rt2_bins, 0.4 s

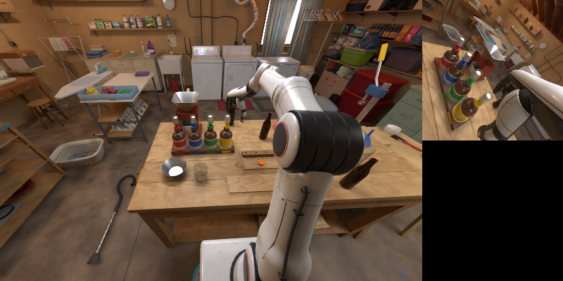R 732 -23 321, 14 -8 -99, 82 56 8, 68, tips 22 6 177, 21 128 178, 9 62 105, -14 57 94, -30 55 85. Base. Camera 26 152 748, 75 -4 -66, -5 -100 0

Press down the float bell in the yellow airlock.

0 133 124 127 131 126 156 128 128 128 128 128 128 128 128 128 128 128 128 128 128 128 128 128 128 128
